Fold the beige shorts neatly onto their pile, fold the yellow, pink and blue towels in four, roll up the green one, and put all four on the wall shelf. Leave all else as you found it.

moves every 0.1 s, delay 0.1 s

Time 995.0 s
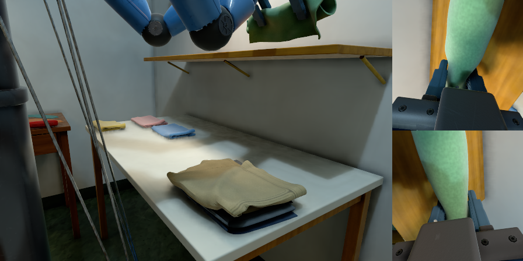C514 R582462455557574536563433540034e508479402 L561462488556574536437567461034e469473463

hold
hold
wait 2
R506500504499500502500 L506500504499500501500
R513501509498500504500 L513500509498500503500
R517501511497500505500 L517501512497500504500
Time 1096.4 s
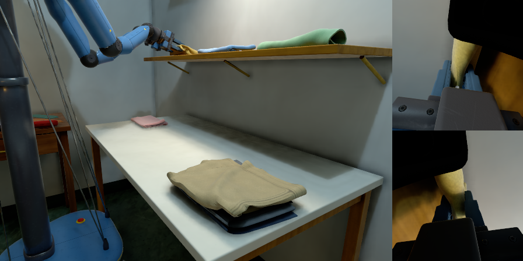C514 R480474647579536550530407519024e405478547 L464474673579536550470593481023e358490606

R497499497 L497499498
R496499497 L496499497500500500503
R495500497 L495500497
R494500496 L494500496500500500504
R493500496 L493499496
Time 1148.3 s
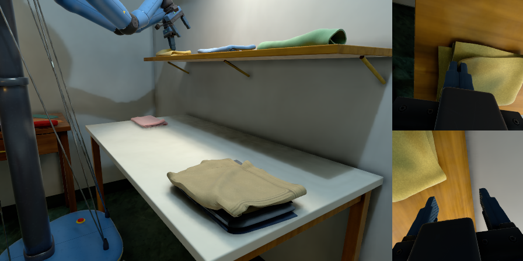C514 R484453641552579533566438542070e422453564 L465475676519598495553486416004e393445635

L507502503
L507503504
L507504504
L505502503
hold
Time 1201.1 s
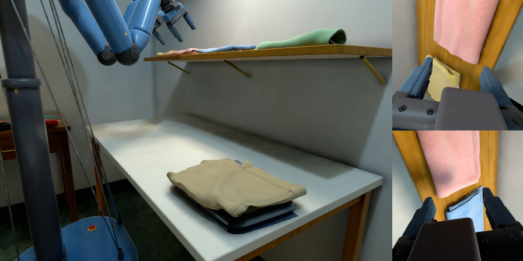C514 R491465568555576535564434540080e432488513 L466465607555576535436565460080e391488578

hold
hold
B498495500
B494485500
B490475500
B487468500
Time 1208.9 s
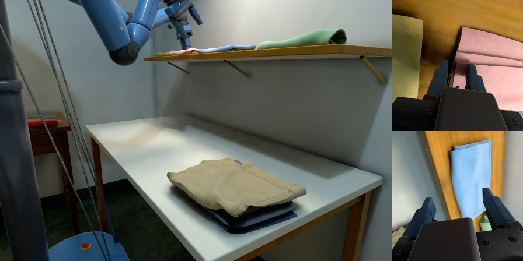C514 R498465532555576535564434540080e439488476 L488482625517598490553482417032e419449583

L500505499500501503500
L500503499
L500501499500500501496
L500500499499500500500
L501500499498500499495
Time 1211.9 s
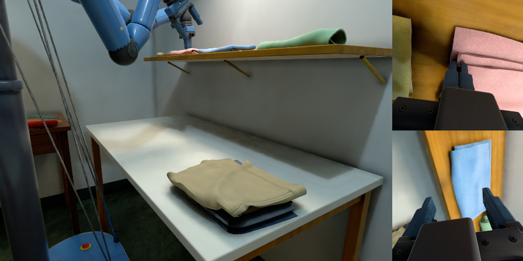C514 R498465532555576535564434540080e439488476 L490483622509599495553491416005e422447580

L500494501
L500494501500499498500
L501494501500499497500
L501494501
L500495501500500498500
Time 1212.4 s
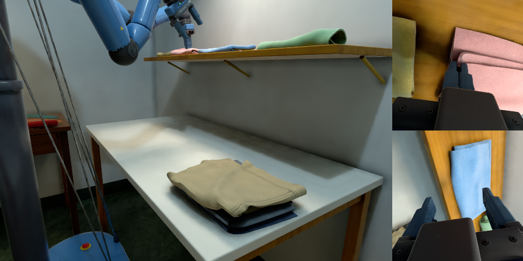C514 R498465532555576535564435540080e439488476 L491480623514599496553489416005e422448581

L500496500
hold
hold
L500500500
L500499500
L501496501
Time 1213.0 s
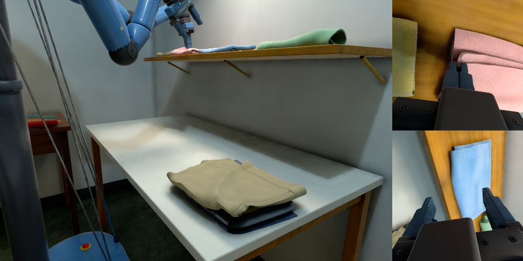C514 R498465532555576535564435540080e439488476 L491478623515599496553488416005e421448581

L502493501500500499500
L502492501
L502493502500500499500
L503496502
L503498502
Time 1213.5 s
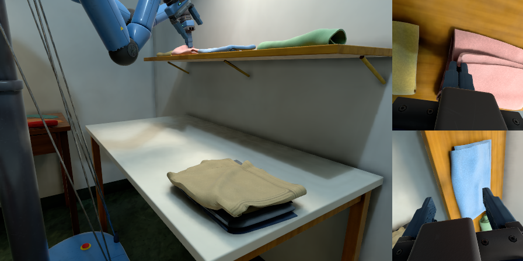C514 R498465532555576535564434540080e439488476 L492475624517599496553487416005e422446582

L503500502
L504500503
L504501503
L504503503
L504505504
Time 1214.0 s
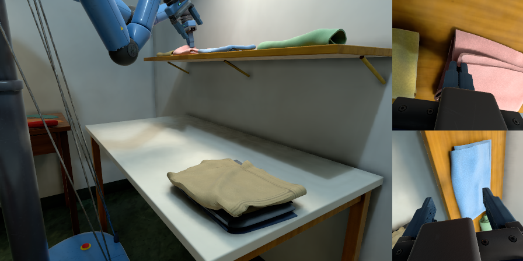C514 R498465532555576535564435540080e439488476 L494476625516599495553487416005e423442583

L504505504
hold
hold
hold
hold
L500500500
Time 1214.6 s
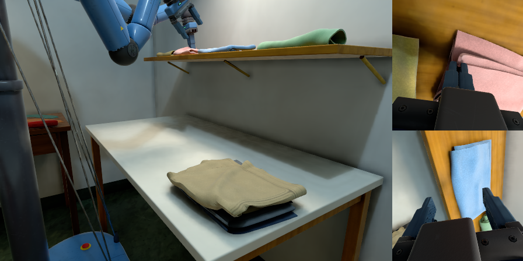C514 R498465532555576535564435540080e439488476 L495477627517599496553487416005e424440583

R501499502500500500497
R504499506500499501500
R506498510500498501500
R506498512501498501500
R506498513501498501495
R507498513500498501500
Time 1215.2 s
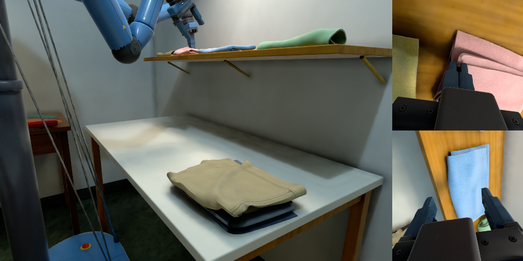C514 R500464535553576537564435541077e441486478 L495477627517599496553487416005e424440583

R507499514500497501495
R507498516501497502500
R507498518501497502495
R508498520501497501500
R507499521500497501495
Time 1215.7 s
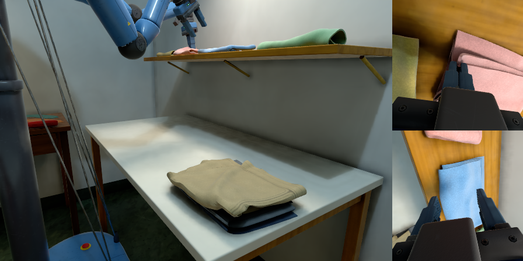C514 R504464544549577540564437544062e445482483 L495477627517599496553487416005e424440583

R507499522501497502500
R507499523501497502495
R507499523501497502500
R507499525501497502495
R507499526501496502500
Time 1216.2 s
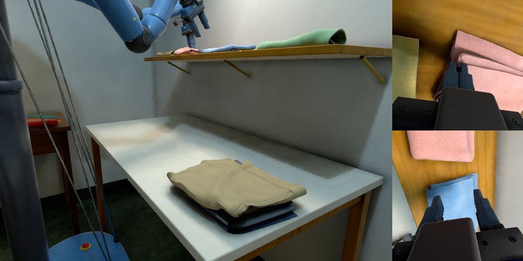C514 R508464556544579543563439547052e449476489 L495477627517599496553487416005e424440583

R507499526500496501495
R507499527501496501500
R506499528501496502495
R506500528501496502500
R505501530502495502495
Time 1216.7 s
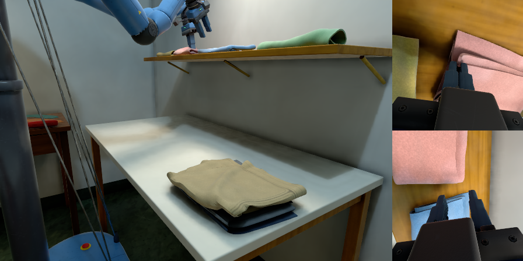C514 R512464570539580546562440551037e454469495 L495477627517599496553487416005e424440583

R504503533503494502500
R503506536503493502495
R503509537502493502500
R502510537503493502495
R501511535503493502500
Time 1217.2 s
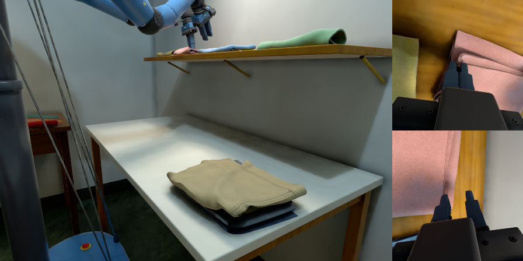C514 R515466590529580553558441556027e457459502 L495477627517599496553487416005e424440583

R501511530503493502495
R501511526503493502500
R501510521502494502495
R500509515502495501500
R500509511501496500497
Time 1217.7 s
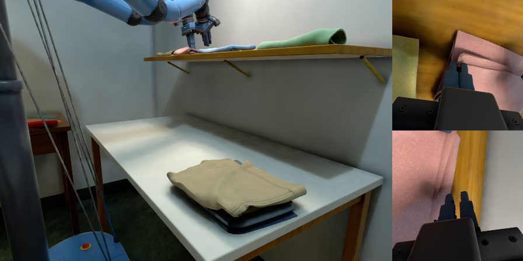C514 R516473606518578559554441561012e460447508 L495477627517599496553487416005e424440583

R500509509500497500500
R500507507500498500497
R500507505501498500500
R500507504
R500507503500499500500
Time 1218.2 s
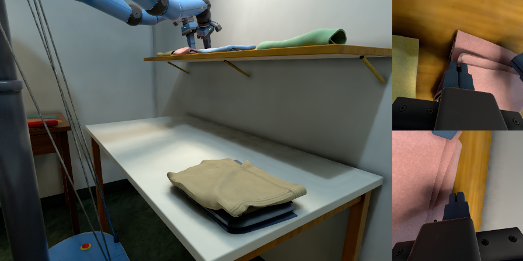C514 R516477611515578561550441563001e462442510 L495477627517599496553487416005e424440583

R500505502
R500502500500499500500
hold
hold
hold
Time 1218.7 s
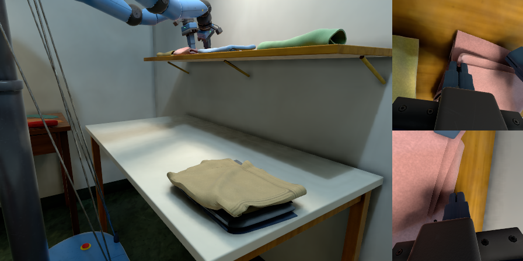C514 R516480612514578562549441564001e462440511 L495477627517599496553487416005e424440583

R499502499
R498504499
R498505499
R498505499
R498505499
R498504499
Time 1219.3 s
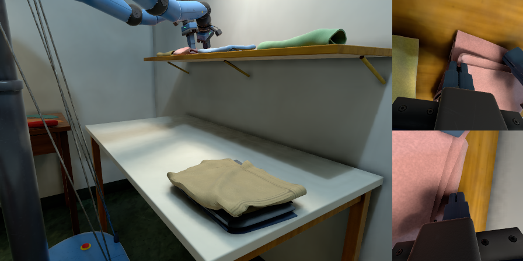C514 R516482612514578561549441564001e462442510 L495477627517599496553487416005e424440583

hold
hold
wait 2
R500501500
R500502501
hold
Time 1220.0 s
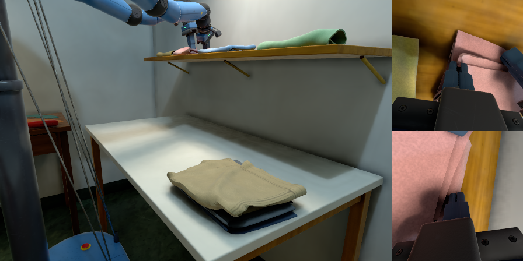C514 R515483612514578562549441564001e461443510 L495477627517599496553487416005e424440583

R500501501
R500501501
hold
hold
R500501501
hold
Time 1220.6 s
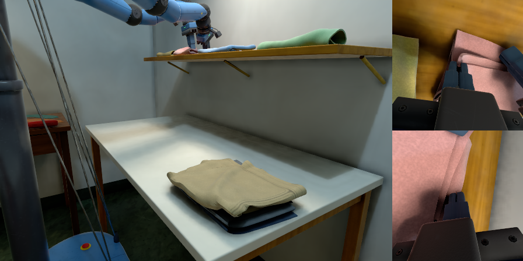C514 R515484612514578562549441564001e462442510 L495477627517599496553487416005e424440583

hold
hold
L500494500499500499500
L500490500499500498500
L500489500498500498500
L500491499
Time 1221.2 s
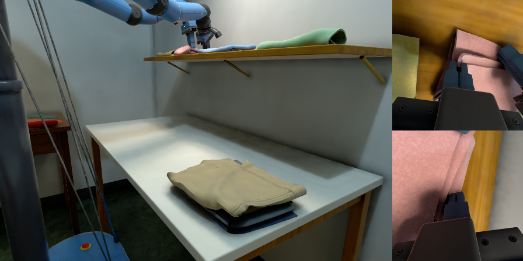C514 R515484612514578562549441564001e462441510 L495475627518598495553486416005e424440584

L501494500498500499500
L501497500
R500501501 L502498501499499499500
L503499502
L504501503500500499500
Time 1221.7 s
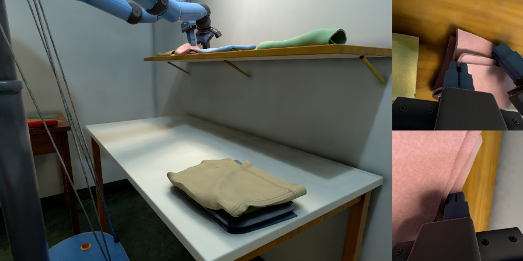C514 R516484612514578562549441564001e462441511 L496472626520598492553483417005e424438585

L506502503501500499500
L506502503
L506501504500500499500
L505501504
L504503503
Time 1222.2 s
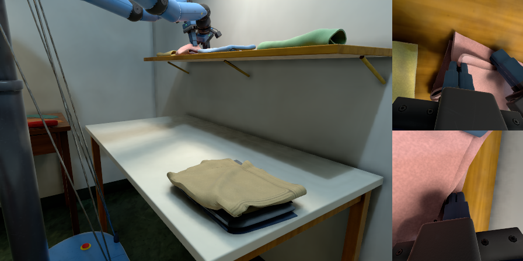C514 R516484612514578562549441564001e462441511 L499473628521598493553483417005e425435585

R500502500 L503505503
L503507503
L503509503
L503509502
R500502501 L502505501
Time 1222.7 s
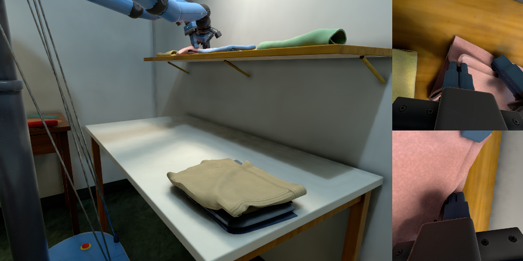C514 R516484612514577562549441564001e462441511 L500476629521597493553482417005e425431586

hold
hold
L500503501
L500506502
L500506503
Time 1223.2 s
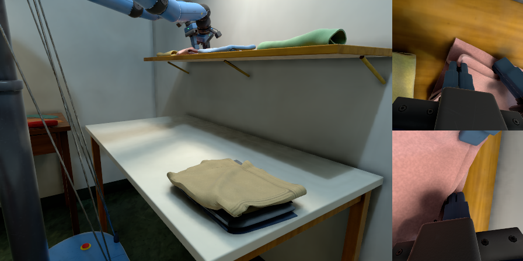C514 R516484612514577562549441564001e462441511 L501478630521597493553482417005e425431586

L501505503
L501504502500500501500
L500503501
L500502501
L500502501
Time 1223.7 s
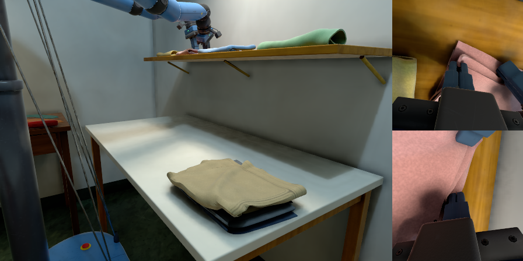C514 R516484612514577562549441564001e462441511 L501481631520598493553483417005e426428587

hold
R499502500499500500500 L500501501500500501510
L499501502500500501505
L499500502500500500512
L499501502
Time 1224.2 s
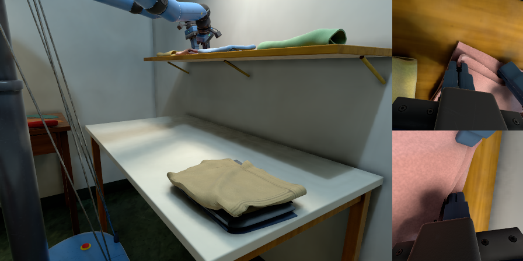C514 R516484612514578561549441564001e462441511 L501481631520598493553483417006e426426587

L499500502500500500511
L498499503
L498499504500500500506
L497500504
L497500504500500500507
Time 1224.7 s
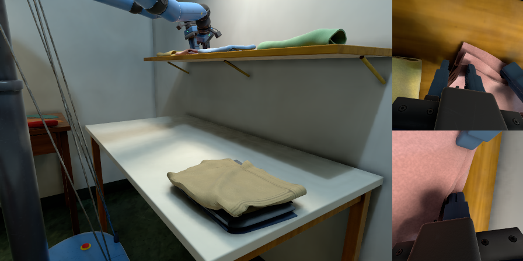C514 R516484612514578561549441564001e462441511 L500481633520598493553483417030e426426588

R500501500500501500500 L498500504
R500500499500501500507 L499498504500500499503
R500498498499502500500 L498497504501499497500
R500494496499502500508 L497495503502499496504
R499490495500502500500 L495493501502499496500
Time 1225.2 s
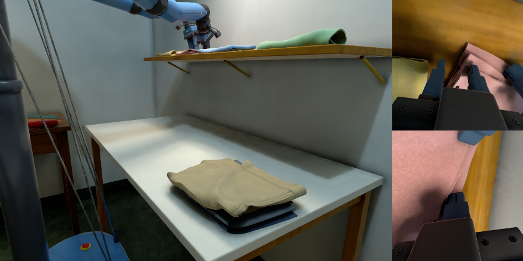C514 R516484612515578561550441563001e461442511 L499480635522597493553483417040e424428588

R500487493500502500505 L494491500502499495504
R499486492500502500500 L494490499503499495500
R499484492500503499506 L494488499503500495503
R499486492500503499500 L494488498503501495500
R499487491500504499511 L494489498505502496504
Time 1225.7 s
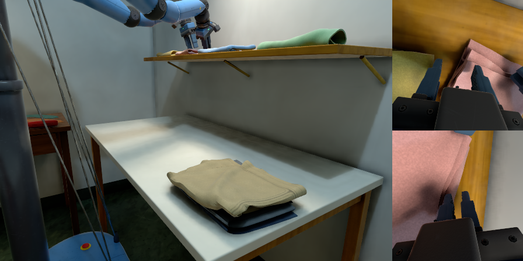C514 R515477608518578560553441561016e460447509 L496475635531595498552482417051e420443587

R500487490499505498500 L495489497508505496500
R499487489498507498510 L494488496510508496504
R498486487498508498500 L493488496511509496500
R497486485499507497511 L493487496511509496504
R497486484499507497500 L492486495511509496500
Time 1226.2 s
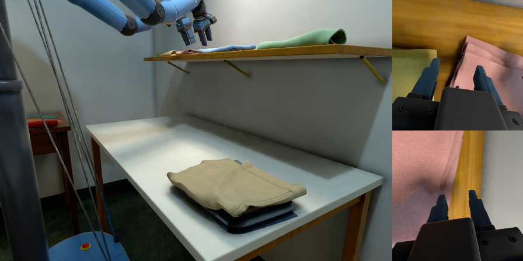C514 R515470603527578556557440556037e457452508 L493469634539592509542491410059e416453583

R496486483498508498511 L491486494511509496503
R495485482498508498500 L491486494511509496500
R495484481498507497511 L491485493511509496504
R495485480498507497500 L490485492511509496500
R495486480498507498500 L490485492511509496500
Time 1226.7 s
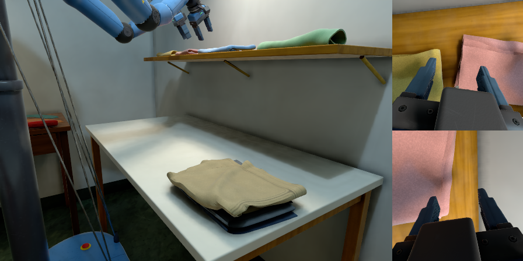C514 R513462593539578549561439549070e454457506 L488461631549585520526509404070e412462579

R497491487499504499500 L494491495
L498497499502501499500
R500500500
hold
hold
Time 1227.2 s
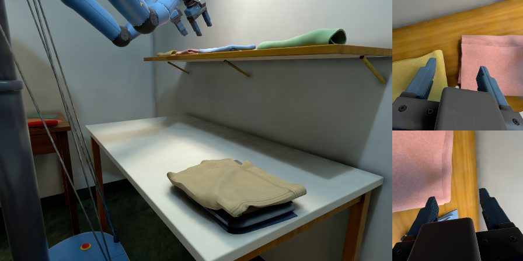C514 R511458587543578545563438546070e452459506 L485457629554580525518518403070e409466577

hold
R498500499500501500500 L499499498502503502500
R497500499499501500503 L498500498504507503503
R497501500499501499500 L497501498505508503500
R497501500499501499505 L497502498506509503506
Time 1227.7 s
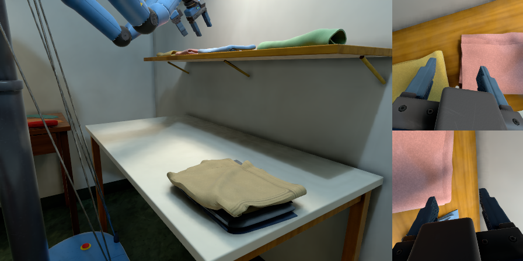C514 R511458587544578544564438546070e452459506 L485457628553581525513521403070e410465577

R496502500499502500500 L497502498507510504500
R496501500499502500503 L497502498508510504507
R496501499499502500500 L497502498508511504500
R495502499499502500503 L496502497509512505503
R495502499499502500500 L496502497509512505500
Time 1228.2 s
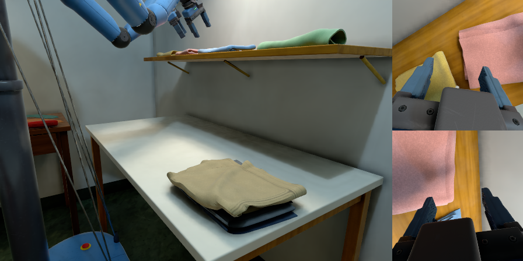C514 R509459587546579541565439545078e450459507 L484459628552581526493534406078e409467576

R495502500498502500500 L496502497509513505500
R494502500 L496502498509513506500
R494502500499502499505 L496502498510513506505
R495502499499502499500 L496502497510513505500
R495501499498502500503 L496502497509513505503
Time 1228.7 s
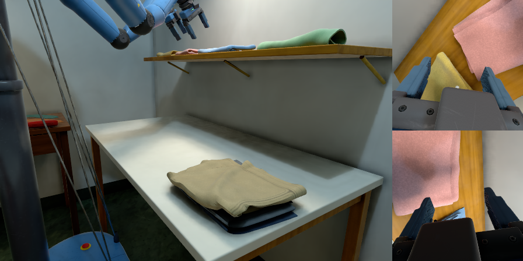C514 R506460587547579538566439545086e448460507 L482460626550582528467548419086e408469575

R495501499498502500500 L496502497509513505500
R495501500499502500500 L496501497509512505500
R495502500499502500500 L496502498508512505500
R496502499499501500504 L497502498507511504504
R496502499499501500500 L497501498507510504500
